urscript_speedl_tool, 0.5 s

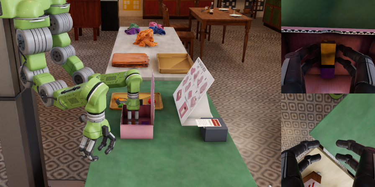R -148 637 935, 0 100 0, 65 0 76, 34, tips 18 -25 131, 18 25 130, -18 25 131, -18 -25 131. L -33 773 1436, 0 100 0, -1 0 100, 47, tips 19 31 146, 18 -32 146, -18 -32 146, -18 32 146. Base. Camera 797, 0 39 92, 100 -1 0

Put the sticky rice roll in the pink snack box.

speedl(in_tool([0.000, 0.000, 0.000, 0.00, 0.00, 0.00]), a=5) # right
rq_move(187) # right
set_thumb([0.000, 0.000, 0.000]) # right
set_index([0.000, 0.000, 0.000]) # right
set_middle([0.000, 0.000, 0.000]) # right
set_ring([0.000, 0.000, 0.000]) # right
speedl(in_tool([-0.002, 0.014, -0.128, 0.00, 0.00, 0.00]), a=5) # left
rq_move(160) # left
set_thumb([0.000, 0.000, 0.000]) # left
set_index([0.000, 0.000, 0.000]) # left
set_middle([0.000, 0.000, 0.000]) # left
set_ring([0.000, 0.000, 0.000]) # left
set_base([0.000, 0.000, 0.000])
